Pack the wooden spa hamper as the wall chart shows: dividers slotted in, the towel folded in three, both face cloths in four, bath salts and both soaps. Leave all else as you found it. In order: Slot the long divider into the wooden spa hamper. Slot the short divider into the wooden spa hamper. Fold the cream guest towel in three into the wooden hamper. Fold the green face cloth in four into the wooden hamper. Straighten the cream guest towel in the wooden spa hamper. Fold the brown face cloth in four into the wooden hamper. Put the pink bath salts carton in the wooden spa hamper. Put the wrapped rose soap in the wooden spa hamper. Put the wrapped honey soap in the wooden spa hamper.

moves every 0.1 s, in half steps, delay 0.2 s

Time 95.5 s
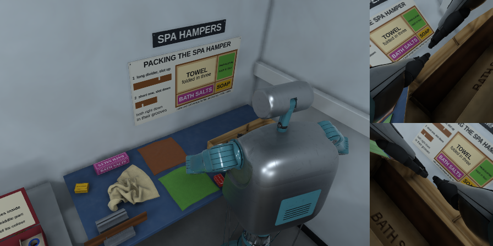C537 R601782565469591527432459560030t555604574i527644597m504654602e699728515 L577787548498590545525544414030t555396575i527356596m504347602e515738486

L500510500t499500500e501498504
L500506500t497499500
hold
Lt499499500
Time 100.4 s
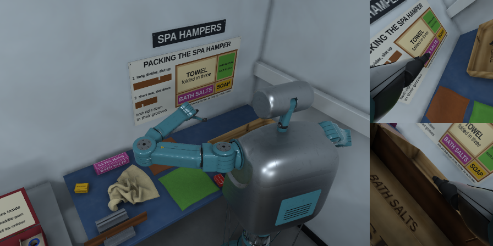C537 R617790572482597516429476566030t556604575i527644597m504654602e703719521 L507715539500598517498517402030t556396574i527356596m504347602e462682449

R477416495497508495500t499500500
R459410492495512493500t498501500
R441410488491518493500t501500500
R418422480489526490500t499501500e426524554
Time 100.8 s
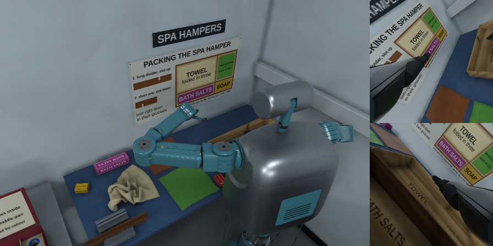C537 R612773570485598515432479570030t556604574i527644597m504654602e703713525 L507715539500598517498517402030t556396574i527356596m504347602e462682449

R401438474489530490500t501500500e390540561
R387456468491530493500t499500500e361550555
R382472463493530493500e343548540
R392482463495528495500e347536523
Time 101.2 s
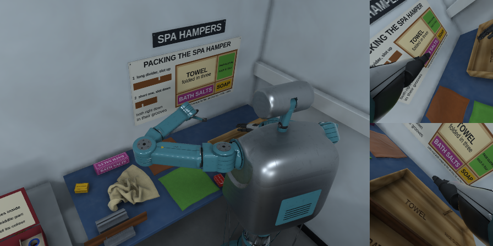C537 R592759565493599509446488584030t556604574i527644597m504654602e682721536 L507715539500598517498517402030t556396574i527356596m504347602e462682449

R408486467495524495500
R433492476496518497500
R458496486498510498500
R481498493500504500500
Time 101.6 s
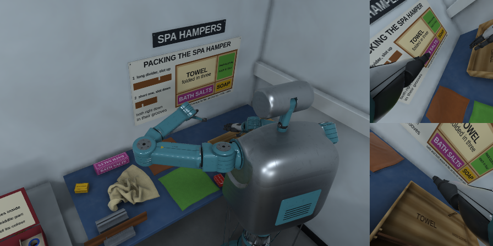C537 R572756558498600506462494592030t555604574i527644597m504654602e654727540 L507715539500598517498517402030t556396574i527356596m504347602e462682449

hold
hold
R500500502500500500500
Rt509494503i499496505m500498502
R500500500t522471518i497486514m500488510
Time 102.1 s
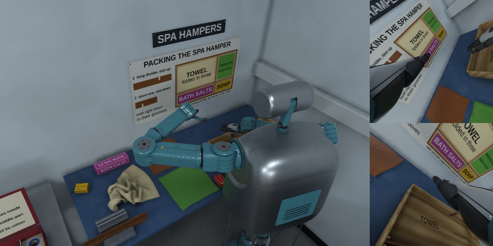C537 R569756558498600506464494593030t555604574i527644597m504654602e651727539 L507715539500598517498517402030t556396574i527356596m504347602e462682449

Rt516441537i496477520m500472519
Rt485417545i496471520m500468518
Rt446414533m500472512
Rt449441514i498485507m500482505
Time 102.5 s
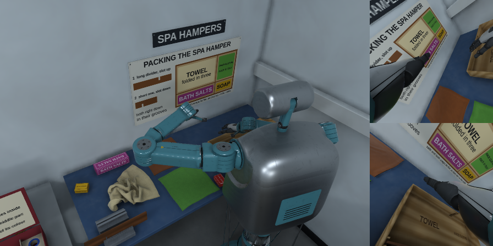C537 R569756558498600506464494593051t577564601i523626614m504633617e651727539 L507715539500598517498517402030t556396574i527356596m504347602e462682449

Rt465471500m500488502
Rt486487497
Rt492494498
hold
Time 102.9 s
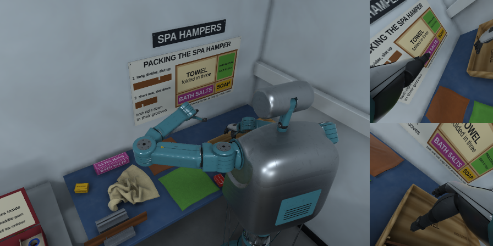C537 R569756558498600506464494593096t521493625i521607624m504608625e651727539 L507715539500598517498517402030t556396574i527356596m504347602e462682449

hold
Lt501501500i500501501
Lt510509506i499507508m500504504
Lt523536523i497519518m500516513
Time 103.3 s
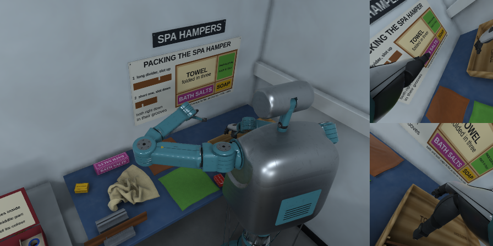C537 R569756558498600506464494593096t516488623i521606624m504607625e651727539 L507715539500598517498517402029t556396574i527356597m504347602e462682449

Lt511566540i495528522m500530519
Lt475587544i496526518m500532516
Lt444581529i497518510m500530510
Lt448553509i499511505
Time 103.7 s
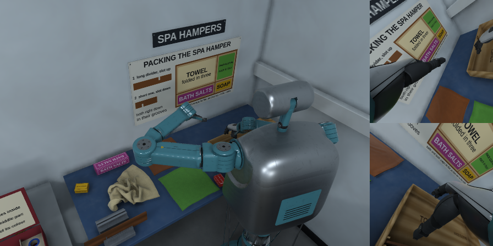C537 R569756558498600506464494593096t516488623i521606624m504607625e651727539 L507715539500598517498517402063t569458614i522383619m505376621e462682449

Lt473527498
Lt489511497
Lt494504499
hold
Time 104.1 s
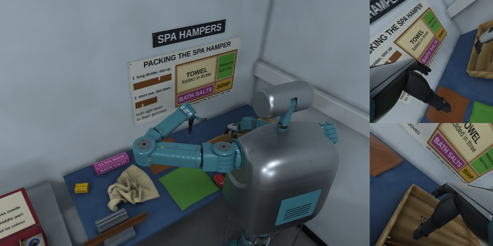C537 R569756558498600506464494593096t516488623i521606624m504607625e651727539 L507715539500598517498517402096t520511624i521394624m505393626e462682449

hold
B499502501
B498507503
B495514506
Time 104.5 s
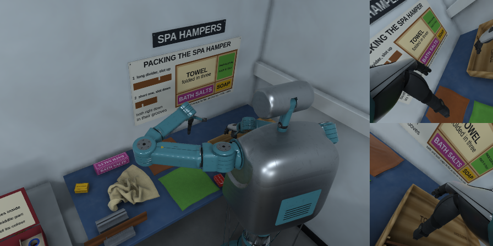C537 R569756558498600506463494593096t516488623i521606624m504607625e650727539 L507715539500598517498517402096t515512623i521394624m505393626e462682448

B492522510
B489530513
B487536516
B485542519
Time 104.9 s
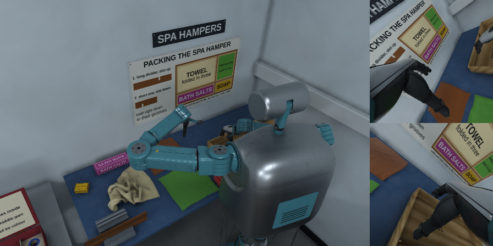C537 R559756551498600506461494592096t516488623i521606624m504607625e640727535 L497715530499599517501517402096t515512623i521394624m505393626e455682439

B483547521
B481552523
B479556525
B478560527
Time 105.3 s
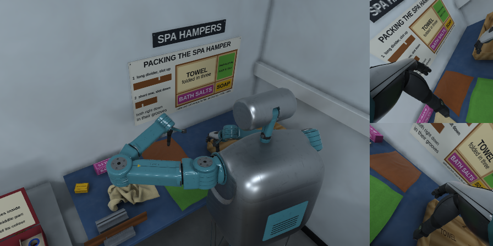C537 R535756534498600506455494589096t516488623i521606624m504607625e618727523 L475715510498598517507517402096t515512623i521394624m505393626e439682416

B477562528
B477564528
B476565529
B476565529
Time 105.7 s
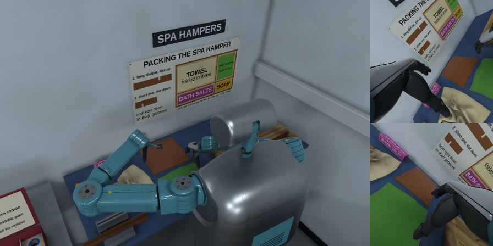C537 R505756509497600505448494585096t516488623i521606624m504607625e589727506 L447715480497598517516517403096t515512623i521394624m505393626e419682383

B476563528
B477562527
B478559527
B479556525
